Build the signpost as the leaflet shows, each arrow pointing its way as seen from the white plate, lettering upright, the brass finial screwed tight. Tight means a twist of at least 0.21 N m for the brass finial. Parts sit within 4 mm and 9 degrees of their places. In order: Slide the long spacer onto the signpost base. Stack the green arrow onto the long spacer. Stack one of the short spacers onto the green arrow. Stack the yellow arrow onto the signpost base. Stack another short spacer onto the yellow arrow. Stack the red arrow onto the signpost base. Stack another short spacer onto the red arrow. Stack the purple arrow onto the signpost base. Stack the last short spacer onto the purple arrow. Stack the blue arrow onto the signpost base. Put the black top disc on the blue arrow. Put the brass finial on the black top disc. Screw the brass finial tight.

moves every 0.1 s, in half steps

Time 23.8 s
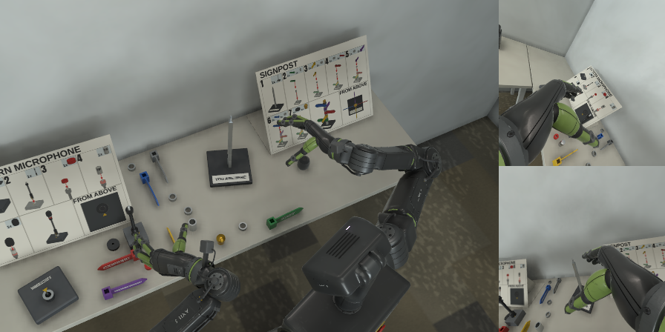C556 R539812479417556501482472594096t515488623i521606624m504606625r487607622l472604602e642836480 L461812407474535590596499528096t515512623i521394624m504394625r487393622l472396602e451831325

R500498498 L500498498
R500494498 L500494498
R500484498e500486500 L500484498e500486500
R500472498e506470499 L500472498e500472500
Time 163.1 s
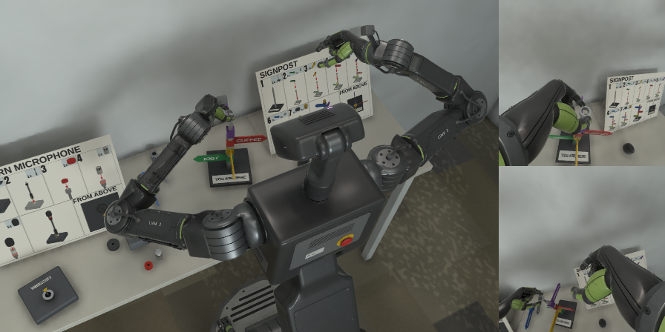C556 R560773523423564498498500600026t515518624i515576626m506543574r490540566l479539560e659789495 L500824511564571531544500410012t516472624i515436626m507456567r490459560l478460554e435831426

L503526497
L499530496
L498536498
L500542498
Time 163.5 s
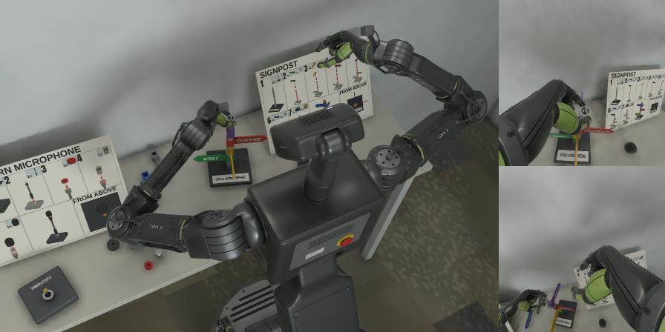C556 R560772522423564498498500600026t515518624i515576626m506543574r490540566l479539560e659789495 L501832511564571531544500410012t516472624i515436626m507456567r490459560l478460554e437835423

L500542498
L499538496
L499528496
L500518498
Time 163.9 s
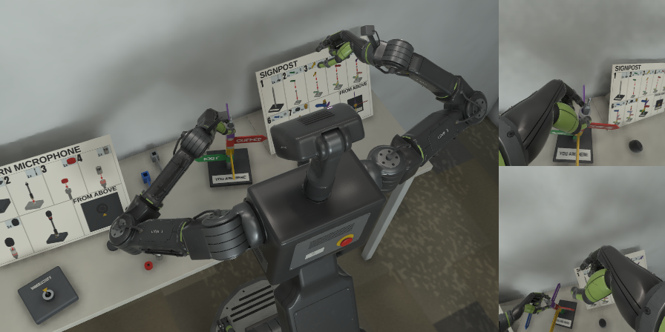C556 R560773522423564498498500600026t515518624i515576626m506543574r490540566l479539560e659789495 L501840511564571531544500410012t516472624i515436626m507456567r490459560l478460554e438839419

L500506498
hold
Lt500494498i501507498
Lt500493498i501508498m500500499r500500499
Lt500494499i500506499
Lt500498500i500502500m499500500
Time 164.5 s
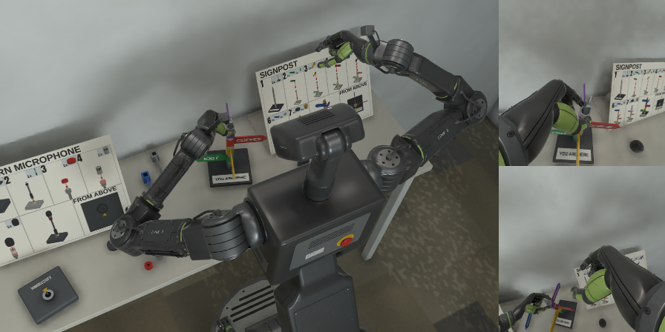C556 R560773522423564498498500600026t515518624i515576626m506543574r490540566l479539560e659789495 L501841511564570531544500410012t516473624i515436626m507456566r490459560l478460554e438839418

Lt500501500i500498500m500500501r500500501
Lt500503500i500496500
Lt500505500i500495500
Lt499510500i500489500m500500502r500500502l500500502
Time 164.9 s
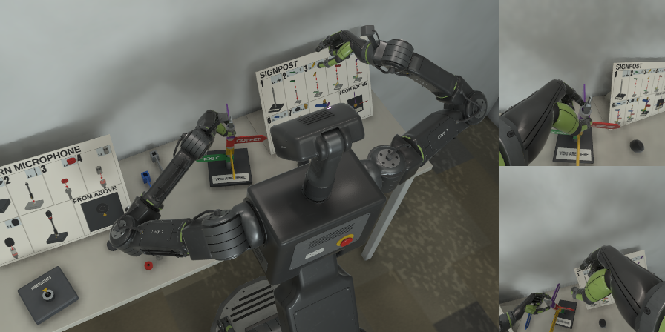C556 R560773522423564498498500600026t515518624i515576626m506543574r490540566l479539560e659789495 L501841511564571531544500410018t516477624i515431626m507456567r490459561l478460554e438839418

Lt499507500i500491499r500501503
Lt499504500i500495499m499501505r500501503
Lm499501505r500501503l501500502
Lr500500502
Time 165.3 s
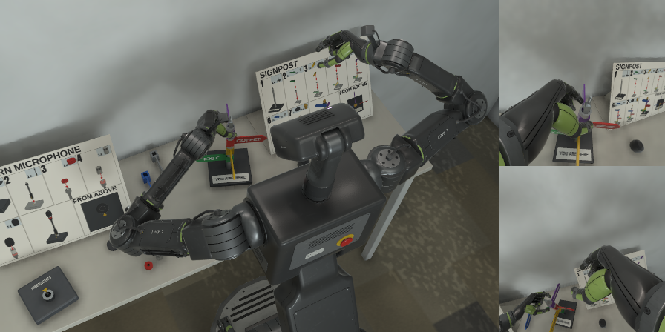C556 R560772522423564498498500600026t515518624i515576626m506543574r490540566l479539560e659789495 L501841511564571531544500410027t515482624i515425625m506457573r490460565l479460557e438839418

Lr500500502
Ll500500502
L497498497
L483494489e486486485
L467492481l501501501
L448488471
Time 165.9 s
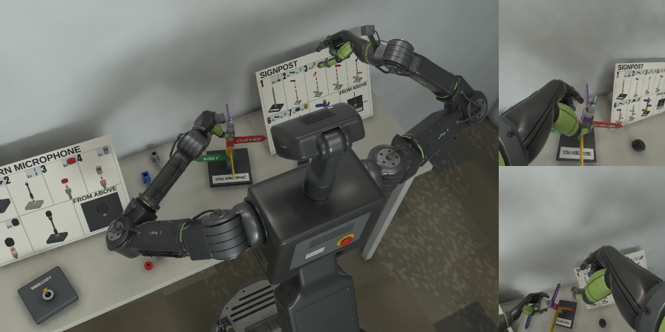C556 R560772523423564498498500600026t515518624i515576626m506543574r490540566l479539560e660789495 L497841510563571531544500410027t515482624i515424625m506457574r490460566l479460559e435837415

L439488467
L446488469
L460490478
L479494488
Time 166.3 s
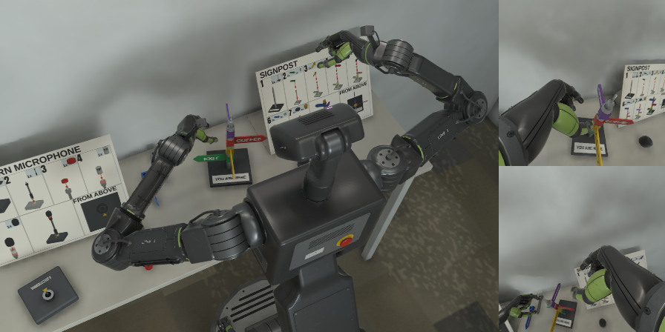C556 R560772522423564498498500600026t515518624i515576626m506543574r490540566l479539560e660789495 L486838504564571531544500410027t515482624i515424625m506457574r490460566l479461560e430831404

hold
hold
hold
hold
Lt500503501i500496502m500500505
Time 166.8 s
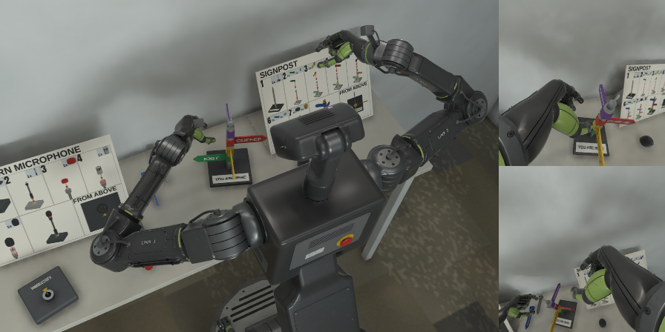C556 R560773522423564498498500600026t515518624i515576626m506543574r490540566l479539560e660789495 L485838503564571531544500410027t515482624i515424625m506457574r490460566l479461560e429830403

Lt500512501i502487502m499496521
Lt500522500i506477500m499475542
L500498498t500525498i505478498m499451543
Lt500518497i503484497m501443527
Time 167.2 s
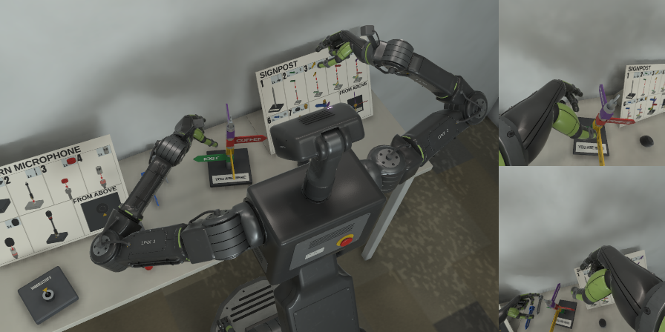C556 R560772522423564498498500600026t515518624i515576626m506543574r490540566l479539560e660789495 L485838503564571531544500410071t515503625i520402626m505434617r490460566l479461560e429830403

Lt500509498i504492498m501464508
Li503497499m501482500
hold
hold
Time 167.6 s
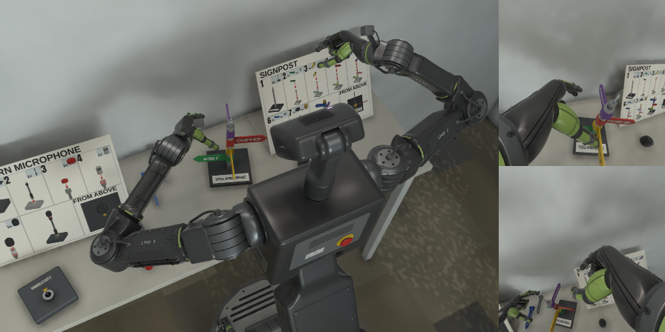C556 R560772522423564498498500600026t515518624i515576626m506543574r490540566l479539560e660789495 L485838503564571531544500410096t515512623i523394624m506395625r490460566l479461560e429830403

L490510494502494500500t500495501i500508501m500508500
L477524491502484498500t500488501i500516501m500513500
L464542488503472495500t500485501i500515501m500513501
L456556486505464493500t500487500i500512500m500513500
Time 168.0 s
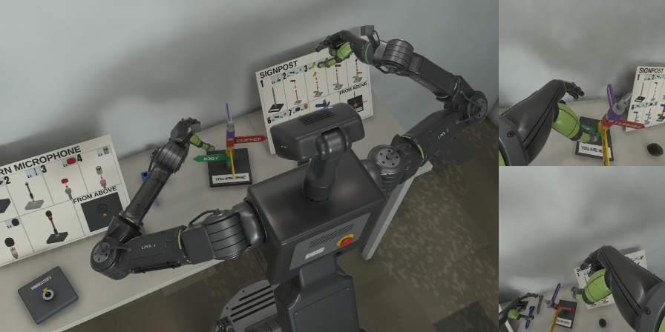C556 R560772522423564498498500600026t515518624i515576626m506543574r490540566l479539560e660789495 L480844502561569540554500416078t515501624i523409625m506406625r490460566l479461560e430833397

L453564482505456493500t500488500i500512500m500512500
L448570481503448495500t500487500i500511500m501512500
L447564482502442500500t500496500i500501500m500501500e550560468
L447558483500438500500t500492500i500502500m500502500r500500498l500500498e558566483
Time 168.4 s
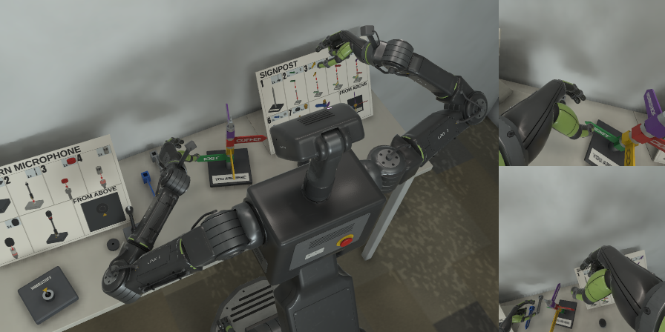C556 R560772522423564498498500600026t515518624i515576626m506543574r490540566l479539560e660789495 L468858499544566561581500442052t515487624i523421626m506419625r490460566l479461560e438843387

L447550485498436500500t500497500i500503500m500504500r500499500l500500499e564568502
L445544486495434503500t500496500i500504500m500505500r500500501l500500501e564564520
L446536488490432502500m500501500r500500501l500500501e563558541
L448530489486434501500t500493499i500503499m500502499r500500498l500500499
